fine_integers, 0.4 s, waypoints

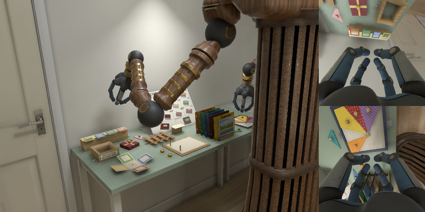R 439 -290 134, 18 -3 -98, -64 76 -14, 24, tips 0 -22 179, 22 0 178, 0 21 179, -21 -1 179. L 601 540 300, 46 27 -85, -83 46 -31, 24, tips 0 22 179, 22 0 179, 0 -22 179, -21 0 179. Camera -760 1005 646, 85 -46 -27, -49 -87 -5
43908,-29004,13402,-10295,28001,-1342,2385,0,-2202,17852,2204,-23,17831,-1,2143,17853,-2139,-51,17913,60067,53969,30044,-13902,21753,-334,2409,0,2186,17851,2151,9,17892,1,-2183,17859,-2137,11,17900

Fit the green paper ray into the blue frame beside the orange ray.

40533,-21945,17026,-13859,28194,4,2347,0,-2208,17850,2215,-22,17828,0,2215,17821,-2075,-50,17833,60062,54029,30014,-13901,21757,-347,2426,0,2219,17934,2185,-1,17908,2,-2207,17936,-2171,2,17916
